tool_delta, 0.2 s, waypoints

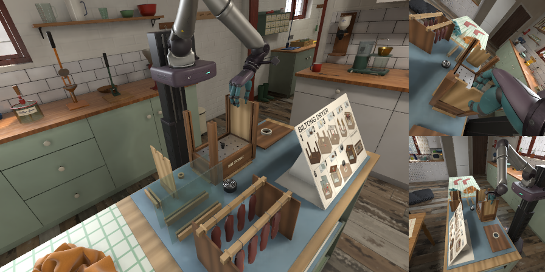R 133 323 812, -6 100 -7, -79 -9 -61, 36, tips 15 21 124, 24 72 125, 6 72 125, -10 39 65, -21 39 59. Base. Camera 597, -4 51 86, 100 8 0

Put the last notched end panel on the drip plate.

R501506478500500500501t500500500i500500500m500500500r500501501l500500501 B500500500
